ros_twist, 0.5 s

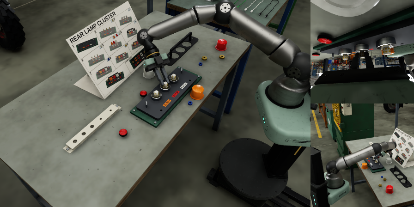R 581 -13 62, -45 65 -61, -82 -57 0, 17. Base. Camera 566 834 810, 5 -69 -73, -100 -7 1

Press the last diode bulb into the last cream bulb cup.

twist: {linear: {x: 0.000, y: 0.000, z: -0.003}, angular: {x: 0.00, y: 0.00, z: 0.00}}
gripper: {position: 0.009}
cmd_vel: {linear: {x: 0.000, y: 0.000}, angular: {z: 0.000}}
